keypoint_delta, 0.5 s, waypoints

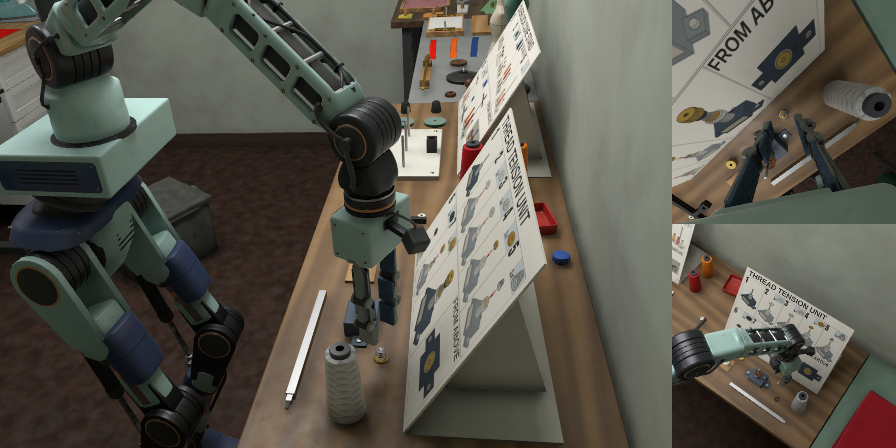R 10 581 700, 0 100 0, -60 0 -80, 38. Base. Camera 654, -4 52 86, 100 8 0

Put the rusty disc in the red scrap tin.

R481460565499500501499500501 B500500500
